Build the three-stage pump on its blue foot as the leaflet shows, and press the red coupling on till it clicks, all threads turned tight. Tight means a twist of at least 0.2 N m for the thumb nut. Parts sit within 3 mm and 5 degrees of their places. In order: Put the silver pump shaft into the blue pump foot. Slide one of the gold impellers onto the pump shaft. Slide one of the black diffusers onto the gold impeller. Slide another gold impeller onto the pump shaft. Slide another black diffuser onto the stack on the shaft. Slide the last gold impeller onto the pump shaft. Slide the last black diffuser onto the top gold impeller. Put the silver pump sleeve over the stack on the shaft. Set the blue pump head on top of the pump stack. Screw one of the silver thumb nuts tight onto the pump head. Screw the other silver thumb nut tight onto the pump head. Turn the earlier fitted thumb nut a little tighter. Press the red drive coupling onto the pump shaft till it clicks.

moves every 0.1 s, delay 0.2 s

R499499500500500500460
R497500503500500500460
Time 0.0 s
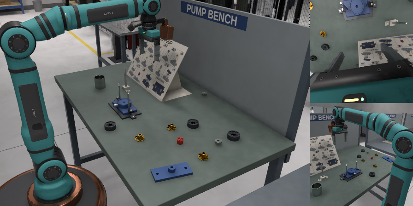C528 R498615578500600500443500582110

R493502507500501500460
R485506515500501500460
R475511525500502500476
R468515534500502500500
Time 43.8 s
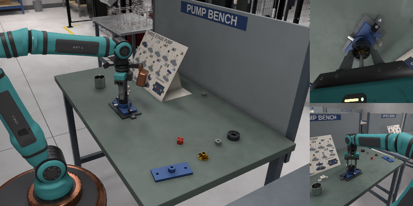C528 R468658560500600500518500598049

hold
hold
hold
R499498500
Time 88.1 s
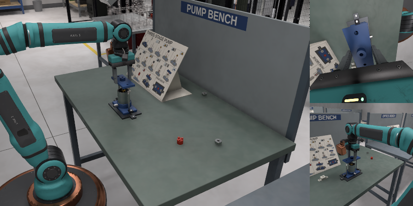C528 R468639560500600500413500450059

R500516499
R500516499
R499514499
R499511500
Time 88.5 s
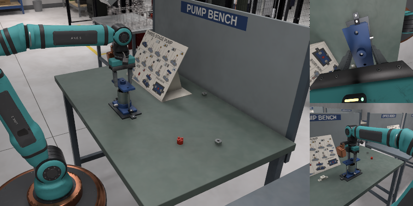C528 R468644560500600500413500450059

R499509500
R499505500
hold
R499499499
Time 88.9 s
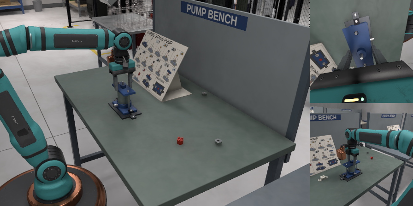C528 R468649560500600500413500450059

hold
hold
R499500499500500500513
hold
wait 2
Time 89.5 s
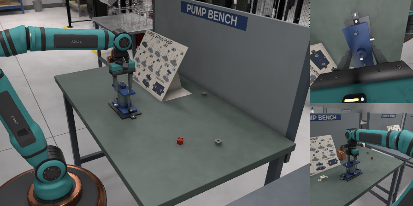C528 R468649560500600500413500450071

R499495500
R499488500
R502477498
R506465495500499499500
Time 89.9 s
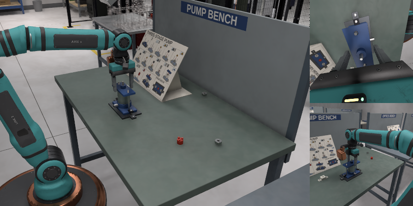C528 R468648560500600500413500450072

R517467487500498500474
R531482477500495500500
R543500468500494500500
R549510464500493500500
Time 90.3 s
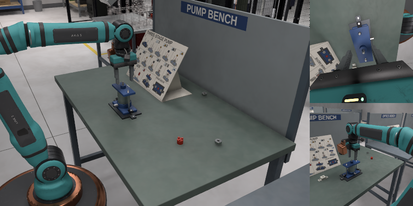C528 R472638558500600500414500449049

R550512463500492500500
R550512462499492499500
R550512462499492499500
R550512462499492499500
